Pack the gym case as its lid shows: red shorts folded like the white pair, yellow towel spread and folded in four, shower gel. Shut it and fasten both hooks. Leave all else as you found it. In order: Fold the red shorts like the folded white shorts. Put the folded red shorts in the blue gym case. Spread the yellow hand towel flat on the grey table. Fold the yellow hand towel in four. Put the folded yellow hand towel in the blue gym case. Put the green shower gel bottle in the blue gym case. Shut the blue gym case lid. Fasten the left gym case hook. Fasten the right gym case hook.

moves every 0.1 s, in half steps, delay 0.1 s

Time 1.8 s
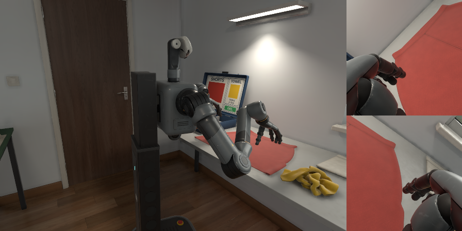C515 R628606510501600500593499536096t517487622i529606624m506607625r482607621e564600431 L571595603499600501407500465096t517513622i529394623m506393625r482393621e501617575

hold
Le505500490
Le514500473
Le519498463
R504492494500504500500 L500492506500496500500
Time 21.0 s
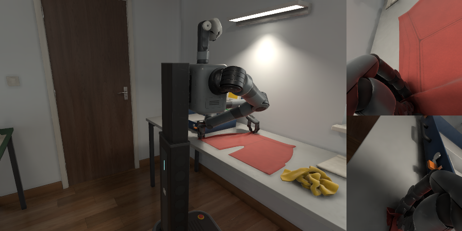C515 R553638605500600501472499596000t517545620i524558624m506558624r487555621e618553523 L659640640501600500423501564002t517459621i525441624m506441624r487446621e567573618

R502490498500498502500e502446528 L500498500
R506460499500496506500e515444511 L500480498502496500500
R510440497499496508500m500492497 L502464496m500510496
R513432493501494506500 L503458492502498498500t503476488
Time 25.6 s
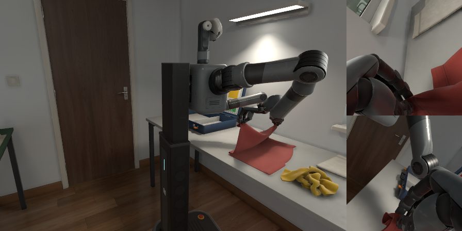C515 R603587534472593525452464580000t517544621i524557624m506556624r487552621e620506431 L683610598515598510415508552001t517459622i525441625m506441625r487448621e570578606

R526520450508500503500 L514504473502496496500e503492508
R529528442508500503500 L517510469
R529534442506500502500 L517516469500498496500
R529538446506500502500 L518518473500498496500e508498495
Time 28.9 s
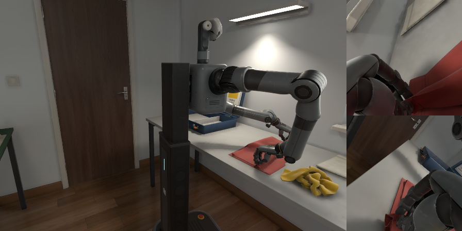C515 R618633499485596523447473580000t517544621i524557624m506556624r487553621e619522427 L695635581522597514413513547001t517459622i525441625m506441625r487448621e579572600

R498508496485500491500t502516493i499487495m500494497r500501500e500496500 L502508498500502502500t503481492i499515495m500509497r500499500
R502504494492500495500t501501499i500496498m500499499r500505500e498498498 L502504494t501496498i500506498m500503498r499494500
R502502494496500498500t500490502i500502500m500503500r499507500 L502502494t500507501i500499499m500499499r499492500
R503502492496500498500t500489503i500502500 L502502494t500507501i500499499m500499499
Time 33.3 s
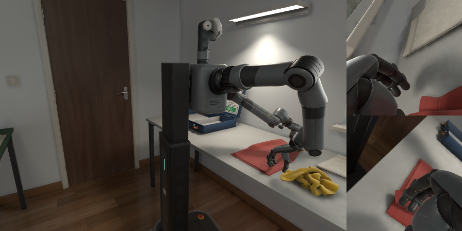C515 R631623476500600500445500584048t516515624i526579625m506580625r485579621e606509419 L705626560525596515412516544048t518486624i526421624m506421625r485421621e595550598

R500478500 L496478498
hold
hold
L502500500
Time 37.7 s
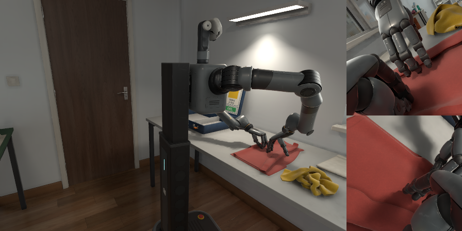C515 R657631530510598483450520584096t517487622i529605624m506607624r482607621e638524460 L645639562521592467431538562000t516453622i524447624m506451624r487452621e556562637

R502518498
R502514498
R502510496
R505506492
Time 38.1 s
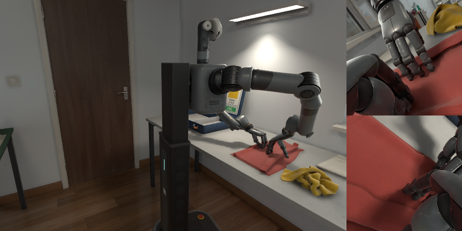C515 R657634529510598483450520584096t517487622i529605624m506607624r482607621e638526460 L646639562521592467431538562000t516453622i524447624m506451624r487452621e556562637

R509502487
R514502477m500499501 L500508498
R518500471
R521498470
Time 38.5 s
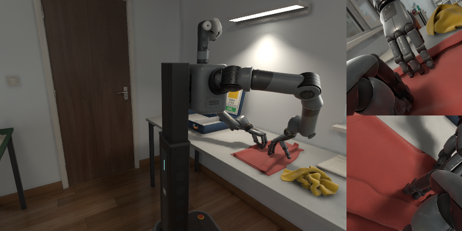C515 R660634525510598484450519584096t517487622i529605624m506610624r482607621e638526457 L646639562521592467431538562000t516453621i524447624m506451624r487452621e556562637

R518498471m500496501
R518500473
R518500471m500495501
R518498473
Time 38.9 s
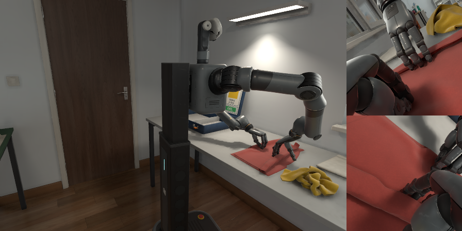C515 R663633520510598483450520584096t517487622i529605624m506607625r482607621e637526455 L646639561521592467431538562000t516453621i524447624m506450624r487452621e556562637

R518498473
R516498473
R516500473m500501500
R518502471
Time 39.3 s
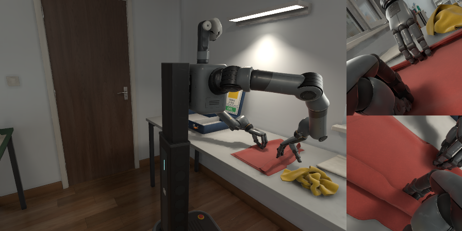C515 R667633514510598483450520584096t517487622i529605624m506606625r482607621e636526452 L646639561521592467431538562000t516453621i524447624m506450624r487452621e556562637

R518502471
R518502473
R518504473
R518504473
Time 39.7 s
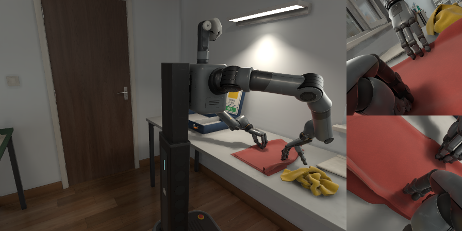C515 R671633508510598483450520584096t517487622i529605624m506607625r482607621e635526450 L646639561521592467431538562000t516453621i524447624m506450624r487452621e556562637

R518502471
R518502471
R518500471m500499499
R518498473
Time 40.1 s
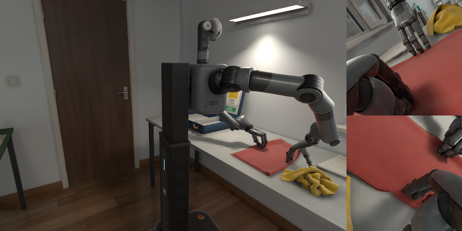C515 R675633501510598483450520584096t517487622i529605624m506608625r482607621e634528448 L646639561521592467431538562000t516453621i524447624m506450624r487452621e556562637

R516498473
R516500473
R516502479m500500501
R509500489
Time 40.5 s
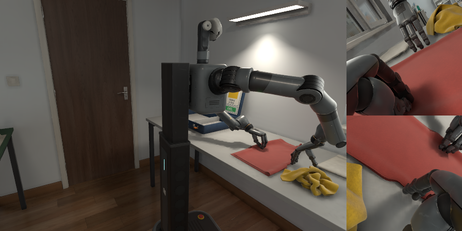C515 R678633496510598483450520584096t517487622i529605624m506607624r482607621e633528447 L646639561521592467431538562000t516453621i524447624m506450624r487452621e556562637

hold
R502500500500500498500
hold
hold
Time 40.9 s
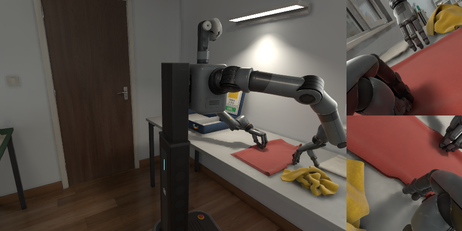C515 R679633495511598483450520584096t517487622i529605624m506607625r482607621e633528446 L646639561521592467431538562000t516453621i524447624m506450624r487452621e556562637

R507484513504514500500t500504501i500495501m500496500r500496500
R514466525508526503500t500510502i499490501m500490500r501490500
R516458529510528503500t500511502i499489501m500489500r501489500
R516458529510530501500t500513501i499492499m500489500r501490499
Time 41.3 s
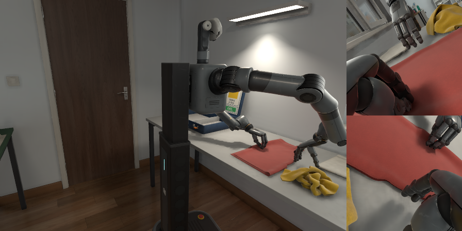C515 R680628499508599486461516591089t517493623i528597626m506601625r483600622e632527445 L646639561521592467431538562000t516453621i524447624m506450624r487452621e556562637

R516460529510530501500t500512500i499493499m500489500r501489500
R515462531508530501500t500510500i499492500m500489500r501490500
R515474537506530500500t500503500i500498500m500498500r501494500
R514488547506530500500t500513500i499491500m500495500r500497500
